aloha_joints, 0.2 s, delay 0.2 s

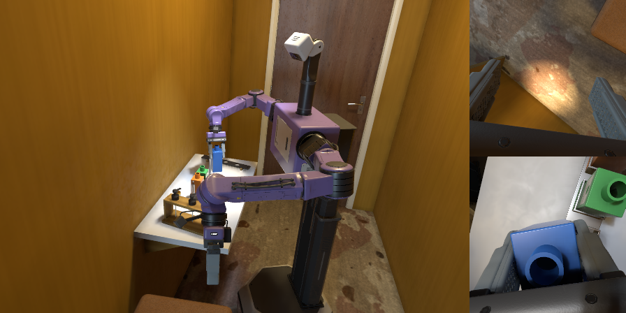R joints 96 85 77 128 80 85 -81, 379 -250 178, -4 38 -93, 100 9 0, 54. L joints 137 74 39 86 42 103 -29, 501 610 256, 6 46 -89, -7 -88 -46, 94. Torso joints 811. Base. Camera 581 1222 879, -18 -89 -43, -98 17 5
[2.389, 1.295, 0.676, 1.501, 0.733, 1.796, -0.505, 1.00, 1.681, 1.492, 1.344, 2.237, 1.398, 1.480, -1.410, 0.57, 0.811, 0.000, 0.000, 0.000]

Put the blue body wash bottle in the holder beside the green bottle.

[2.391, 1.296, 0.676, 1.502, 0.731, 1.796, -0.505, 1.00, 1.630, 1.464, 1.288, 2.159, 1.315, 1.219, -0.888, 0.47, 0.811, 0.000, 0.000, 0.000]
